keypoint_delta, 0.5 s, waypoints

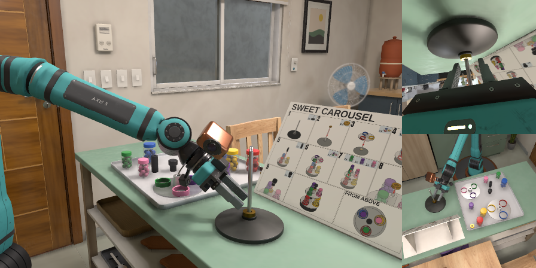R 94 335 733, 73 64 -26, 34 0 94, 42. Camera 400, 0 23 97, 100 0 0

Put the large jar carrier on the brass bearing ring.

R444455683528490526504489548
